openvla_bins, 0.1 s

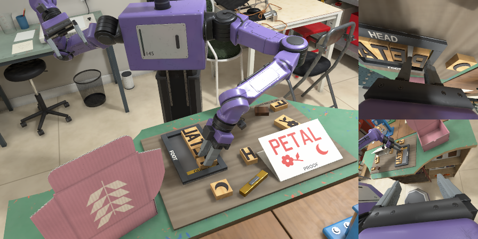R -391 -260 1065, 54 84 -7, -84 52 -17, 94. L 86 123 947, -35 82 45, 34 56 -76, 34. Base. Camera 738, -10 -78 -62

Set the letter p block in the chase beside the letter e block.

128 128 128 128 128 128 255 128 128 129 128 128 128 68 128 128 128
